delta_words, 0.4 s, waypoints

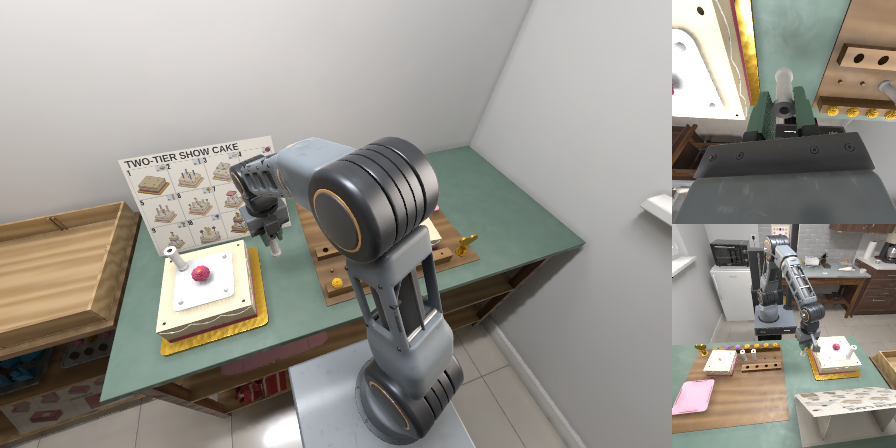R -166 513 414, -1 100 0, 84 0 55, 25. Base. Camera 683, 0 75 66, 100 0 0

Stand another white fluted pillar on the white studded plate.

R left 94 up 22 near 8 tipaway 0 close 5
